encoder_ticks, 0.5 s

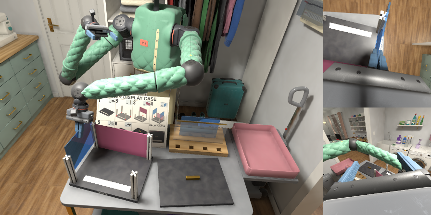R joints 45 31 -16 144 -119 67 9, 576 -65 1402, 55 84 -7, 83 -52 20, 110. L joints 93 21 -101 87 -110 75 79, 916 -24 1047, 39 5 -92, 13 -99 0, 4. Torso joints 762. Base. Camera 1466 571 1767, -76 -27 -59, -37 93 5
2559,2401,1861,3687,695,2807,2149,110,3104,2285,900,3042,793,2896,2945,4,762,0,0,2048

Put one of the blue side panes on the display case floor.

2559,2401,1861,3688,695,2807,2149,110,3065,2279,885,3029,756,2868,2958,0,762,0,0,2048
